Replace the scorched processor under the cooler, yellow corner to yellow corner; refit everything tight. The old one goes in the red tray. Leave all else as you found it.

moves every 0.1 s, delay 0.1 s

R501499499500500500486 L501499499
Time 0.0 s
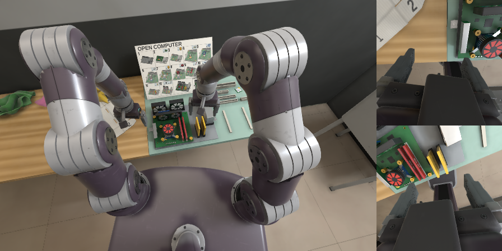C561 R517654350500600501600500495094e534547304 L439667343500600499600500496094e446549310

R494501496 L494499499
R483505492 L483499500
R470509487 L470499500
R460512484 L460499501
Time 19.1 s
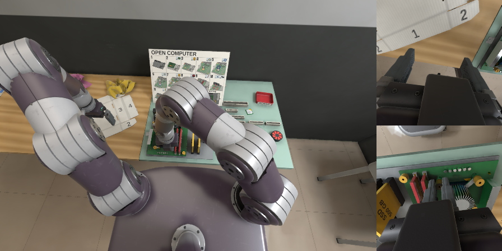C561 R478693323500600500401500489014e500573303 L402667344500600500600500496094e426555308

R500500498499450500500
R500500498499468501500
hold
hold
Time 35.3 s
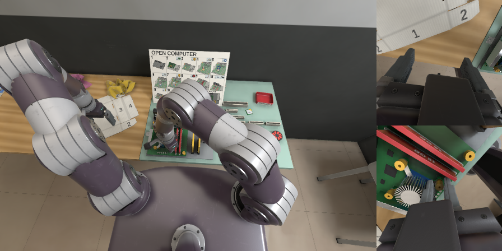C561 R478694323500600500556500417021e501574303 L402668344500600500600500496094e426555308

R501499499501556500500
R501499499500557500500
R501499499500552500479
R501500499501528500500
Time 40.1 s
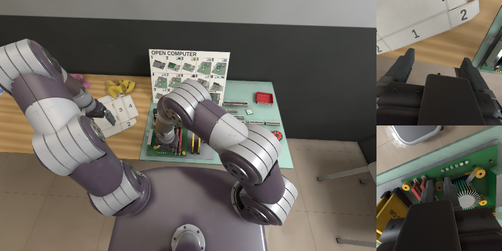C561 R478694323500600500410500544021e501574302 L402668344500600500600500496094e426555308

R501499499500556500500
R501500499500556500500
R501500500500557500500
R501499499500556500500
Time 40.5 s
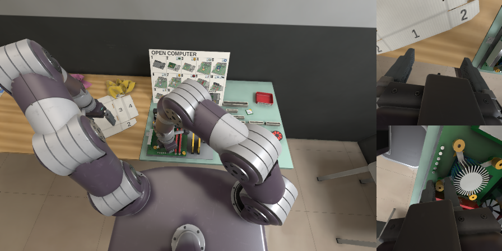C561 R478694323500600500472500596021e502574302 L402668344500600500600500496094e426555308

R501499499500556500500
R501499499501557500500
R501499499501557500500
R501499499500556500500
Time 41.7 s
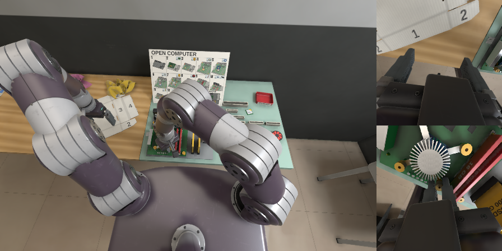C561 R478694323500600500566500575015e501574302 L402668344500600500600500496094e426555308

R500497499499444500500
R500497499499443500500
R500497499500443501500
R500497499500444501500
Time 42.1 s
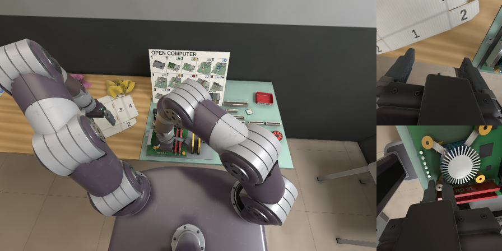C561 R478694323500600500498500600015e501574302 L402668344500600500600500496094e426555308

R500497499500444500500
R500497499499443500500
R500497499499443500500
R500497499500444501500
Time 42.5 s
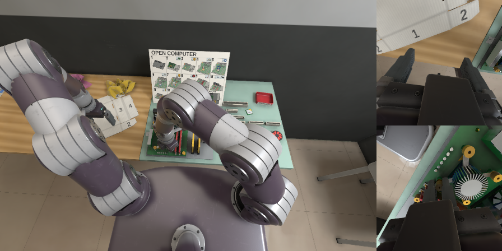C561 R478694323500600500418500557015e501574302 L402668344500600500600500496094e426555308

R500499499500444501500
R501500499500444500500
R501499499500447500500
R501499499500467501500
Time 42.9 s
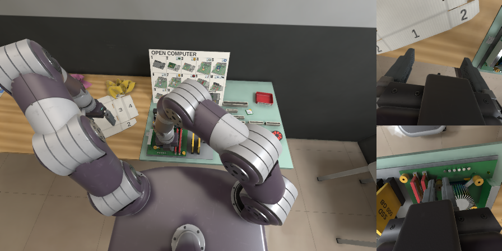C561 R478693323500600500402500479015e501574302 L402668344500600500600500496094e426555309

R500499499500488500500
R501499499500498500500
hold
hold
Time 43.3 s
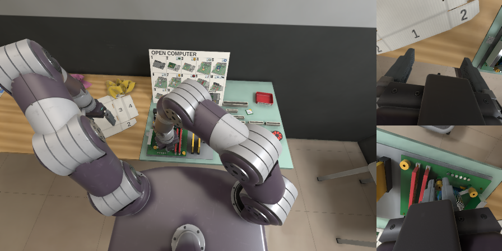C561 R478693323500600500409500459015e502574302 L402668344500600500600500496094e426555308

R501488498
R501474498
R505462499500503500500
R512458498499508500500
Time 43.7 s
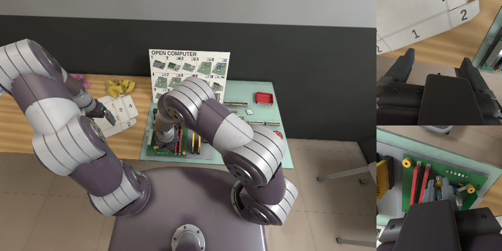C561 R478686323500600501408500460015e505566299 L402668344500600500600500496094e426555308

R527465497499524499500
R542476497500541499500
R549485497500549499500
R552490496500550499500
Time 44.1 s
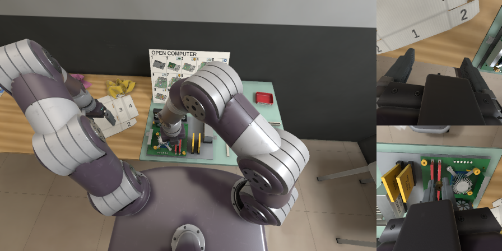C561 R488674322499600501400499492015e514556297 L402668344501600500600499496094e426555309

R552495495500550499500
R552498495500551499500
R553501496499551499500
R553503496499551499500e525495508
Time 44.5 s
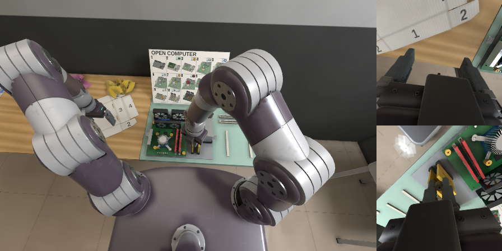C561 R509671321499600501421499561015e526551296 L402668344501600500600499496094e426555309

R552508495500551499500
R550513495500550499500
R549517495500550499500
R549519496500550498500
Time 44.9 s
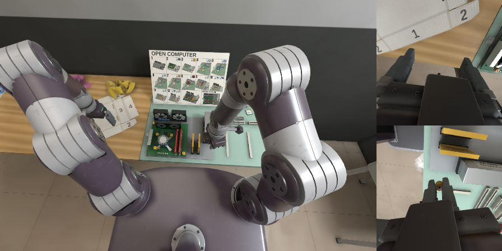C561 R533676320499600500492500600015e541553302 L402669344500600500600500496094e425556309

R548520496500551498500e532516513
R548521496500551499500
R548520495500551500500
R546520496500548500500
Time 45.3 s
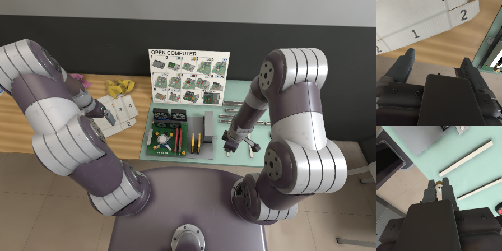C561 R551682319500600500554500584015e551556307 L402667344501600500600499496094e426555308

R537527497500537499500
R525534496501524499500
R512531496501512500500e516529519
R503523497500505500500e509522518
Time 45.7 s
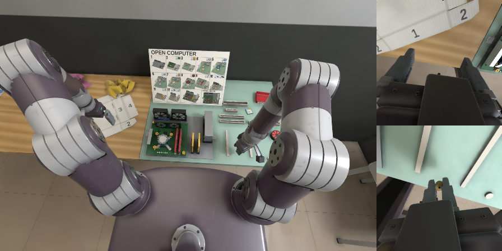C561 R566693319500600500590500544015e564567311 L401667344500600500600500496094e425555308

R500516498
R500511499
R500505499
hold
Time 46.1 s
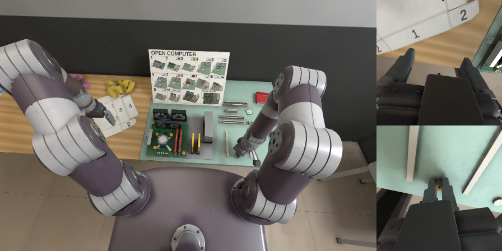C561 R567702318500600500591500540015e567575316 L402668344500600500600500496094e425555308

hold
hold
R501500499500500500511
hold
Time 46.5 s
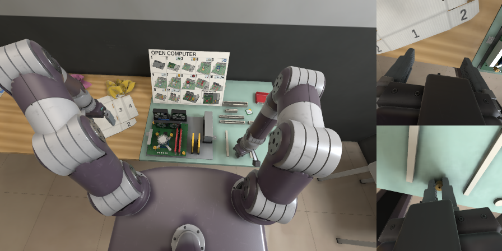C561 R567702318500600500591500540015e567575316 L402668344500600500600500496094e425555308

hold
hold
R500492499
R500479499
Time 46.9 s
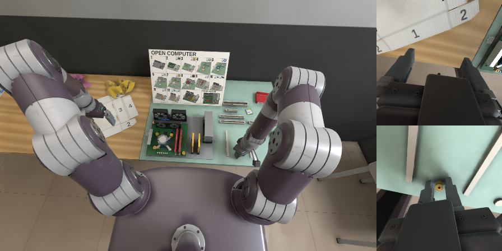C561 R567701318500600500591500540026e566574316 L401668344500600500600500496094e425555308

R493469501500505500500e491470493 Le500501500
R480464504500514500500
R466466507500523500500
R456472509500531500500
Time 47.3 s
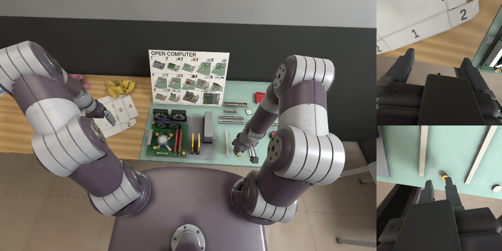C561 R561690320500600500596500528026e562565313 L401668344500600500600500496094e425556308

R451475511500536500500e459478497 Le500501500
R450477513500538501500e460482486
R451476513500538500500e464484480 Le500501500
R450478511500537500500
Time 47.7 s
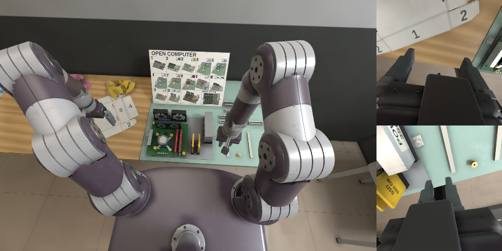C561 R538678325501600501595499469026e541553308 L402668344500600500600500496094e426556308

R448483510500537501495
R446489512500538501500
R445495513500538501500
R445498512500538501500
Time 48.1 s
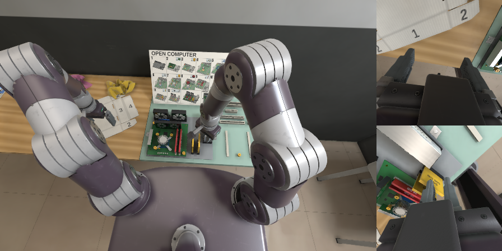C561 R518674329501600500570499429021e531552305 L402669344500600500600500496094e426557308

R444500512500538501500
R444500512501538501500
R445500512501537501500
R445500512501537501500
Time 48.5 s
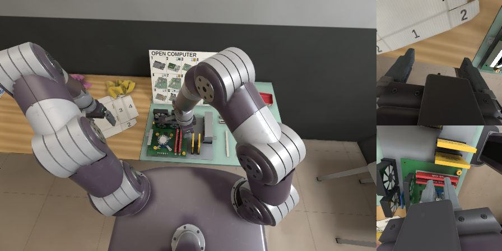C561 R495673335501600500522500402021e518556305 L402669344500600500600500496094e426556308

R445500512501538501500
R444500512501538501500
R448506511501535501500
R454516509501529501500
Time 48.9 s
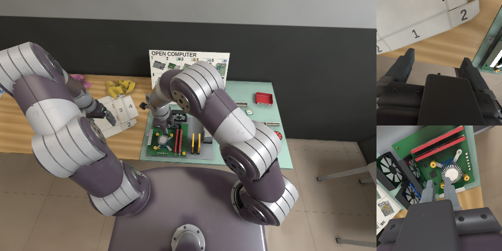C561 R471674340501600500468500405021e506565306 L402669344500600500600500496094e426556308

R468525506501520502500
R485532503
R497530500500503501500
R501522499
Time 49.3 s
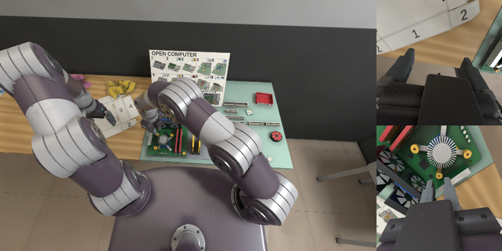C561 R460686342501600500446500416021e497580309 L402669344500600500600500496094e427556308

R501513499
hold
hold
hold
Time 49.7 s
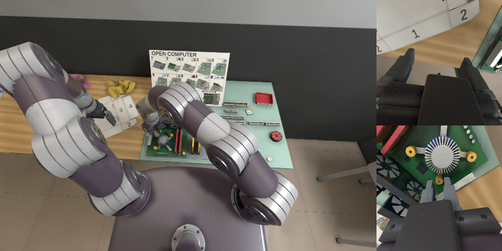C561 R460690342500600500446500416021e497583309 L402669344500600500600500496094e426556308

hold
R501505499 Le501504498
R501510498
R501511498
R501508499
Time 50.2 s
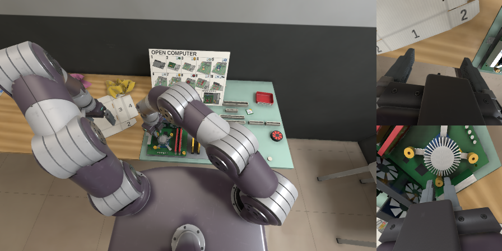C561 R460691342500600500446500416021e496584310 L402667344500600500600500496094e427555307

R501506499
hold
hold
R501498499500500500479
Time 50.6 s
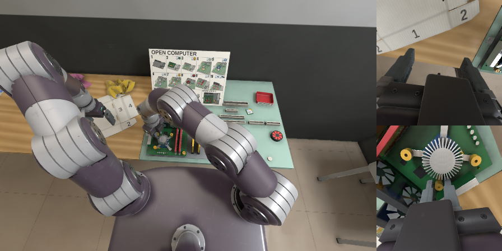C561 R460693342500600500446500416021e496586310 L402667344500600500600500496094e427555307

hold
hold
hold
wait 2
R500499498500478501500
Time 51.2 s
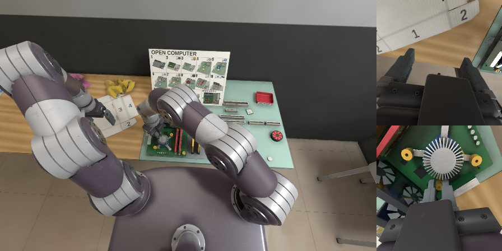C561 R460693342500600500446500416014e496586310 L402667344500600500600500496094e427555307

R500499498500456501500
R500499498500447501500
R500499498500446500500
R501499498500446500500
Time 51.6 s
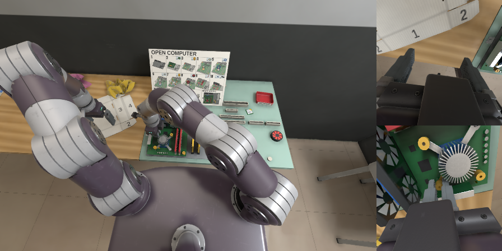C561 R460693342500600500494500400014e496585310 L402667344500600500600500496094e427555307

R501499498499446500500
R500499498499446500500
R500499498499445500500
R500499498499445500500
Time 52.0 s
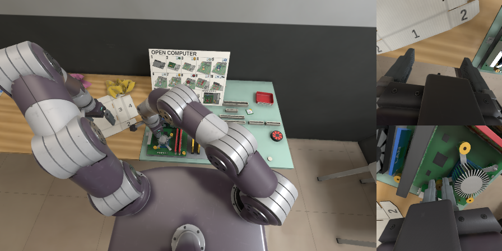C561 R460693342500600501566500425014e496585309 L402667344500600500600500496094e427555307

R500499498499446500500
R500499498499446500500
R500499498499446500500
R500499498499446500500
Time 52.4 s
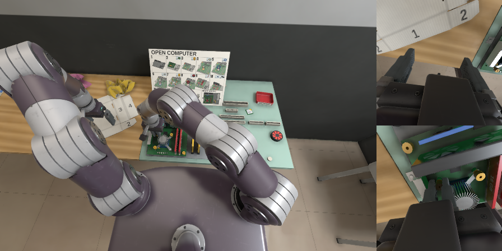C561 R460693342500600501600500495014e496585309 L402667344500600500600500496094e426555307

R500499498499446500500
R500499498499446500500
R500499498499446500500
R500499498499446500500
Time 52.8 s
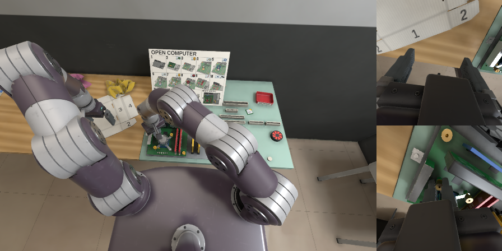C561 R460693342500600500566500575014e496585309 L402667344500600500600500496094e426555307

R500499498499446500500
R500499498500446501500
R500499498500446501500
R500499498499446500500
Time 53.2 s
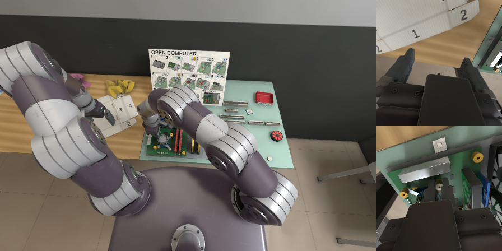C561 R460693342500600500503500600014e496585309 L402667344500600500600500496094e426555307

R500499498499446500500
R500499498499446500500
R500499498499446501500
R500499498499445501500
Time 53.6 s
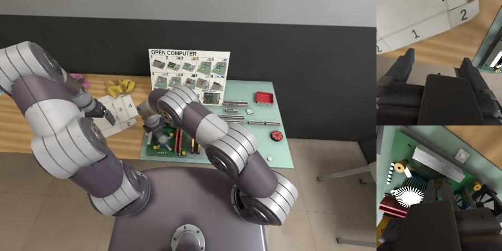C561 R460693342500600501425500566014e496586309 L402667344500600500600500496094e426555307

R500499498499445500500
R500499498499446500500
R500499498499446500500
R500499498499446500500
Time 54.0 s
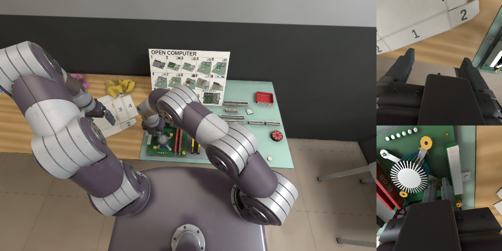C561 R460693342500600500400500492014e496586309 L402667344500600500600500496094e426555307

R500499498499450501500
R500499498500468501500
R500499498500487500500
hold
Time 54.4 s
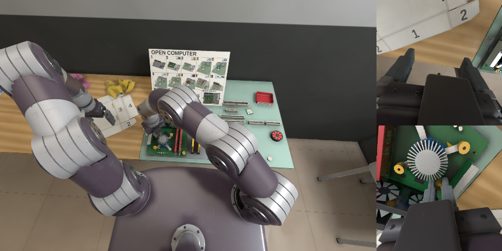C561 R460693342500600500420500440014e496586309 L402667344500600500600500496094e427555307

hold
R500499498500505500510
R500499498500513500507
R501499499500530500500
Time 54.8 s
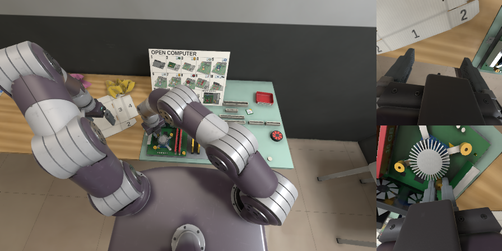C561 R460693342500600500420500440022e496586309 L402667344500600500600500496094e427555307

R501499500500546500500
R501499500500554500500
R501499499501556500500
R501499499501557500500
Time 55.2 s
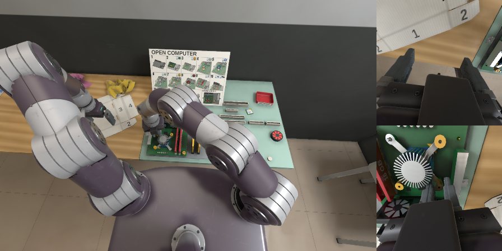C561 R460693342500600500400500495021e496586310 L402667344500600500600500496094e427555307

R501499498500557500500
R501499499500557500500
R501499499500556500500
R501499499500556500500
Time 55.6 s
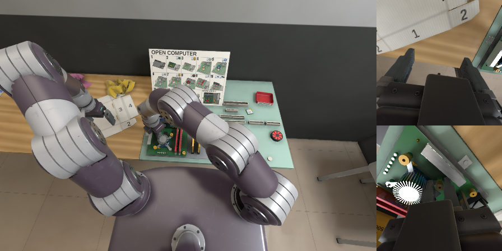C561 R460693342500600500438500578021e496586310 L402667344500600500600500496094e427555307

R501500499500557500500
R501500499500556499500
R501499499500556499500
R501499499501556500500
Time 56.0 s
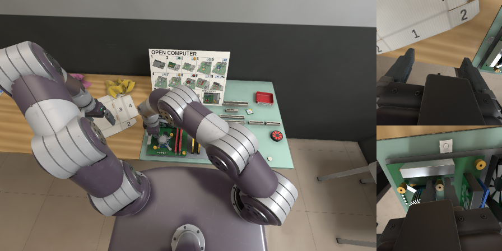C561 R460693342500600500516500599021e496586310 L402667344500600500600500496094e427555307

R501499499501557500500
R501499498500557500500
R501499499500556500500
R501499499500556500500
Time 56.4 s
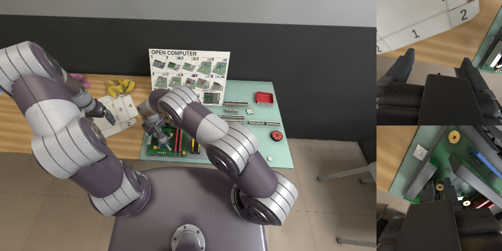C561 R460693342500600500578500562021e496586309 L402667344500600500600500496094e427555307

R501499499500556500500
R501499499501557500500
R501499499501557500500
R501499499500556500500
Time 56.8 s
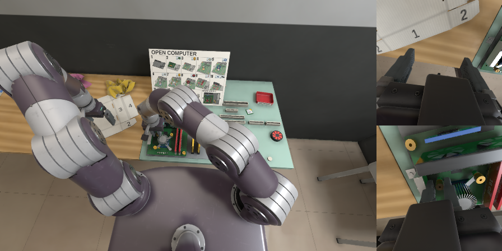C561 R460693342500600500599500483021e496586309 L402667344500600500600500496094e427555307

R501499499500556500500
R501499499501556500500
R501499499501556500500
R501499499500557500500
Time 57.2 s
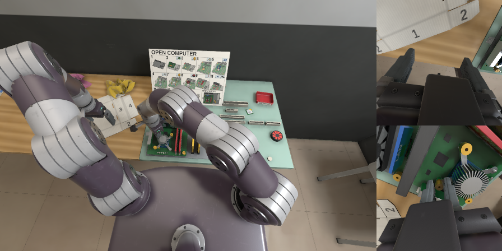C561 R460693342500600500545500411021e496586309 L402667344500600500600500496094e427555307

R501499499500557500500
R501499499501556500500
R500499499501552500479
hold
